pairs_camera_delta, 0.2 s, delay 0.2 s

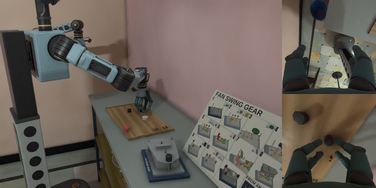R 18 90 1400, 8 96 25, 70 -23 67, 31, tips 19 -24 131, 19 24 131, -19 23 131, -19 -23 131. L -426 -258 1630, 1 95 31, 57 25 -78, 112, tips 19 66 131, 19 -66 131, -19 -66 131, -19 66 131. Base. Camera 555, -1 -95 -31

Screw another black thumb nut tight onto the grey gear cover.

R: grip=-15 thumb thumb_x=+0 thumb_y=+6 thumb_z=+0 index index_x=+0 index_y=-7 index_z=+0 middle middle_x=+0 middle_y=-5 middle_z=+0 ring ring_x=+0 ring_y=+7 ring_z=+0 | L: position x=+0 y=+0 z=+0 | base forward=+0 left=+0 turn_left=+0.0
